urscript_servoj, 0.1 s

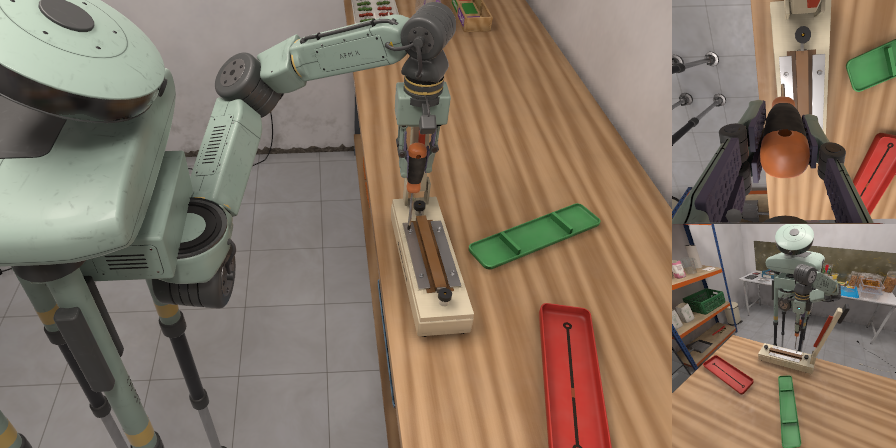R joints -80 114 61 97 -120 -113 -117, 609 182 253, 0 0 -100, 100 -3 0, 31. Torso joints 602. Base. Camera 438 -662 889, 2 73 -68, 100 -4 -1
servoj([-1.4028, 1.9864, 1.0637, 1.6944, -2.0876, -1.9702, -2.0498])
rq_move(189)
set_torso([0.602])
set_base([0.000, 0.000, 0.0000])

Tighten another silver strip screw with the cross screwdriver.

servoj([-1.4169, 1.9814, 1.0683, 1.6872, -2.0780, -1.9722, -2.2852])
rq_move(209)
set_base([0.000, 0.000, 0.0003])
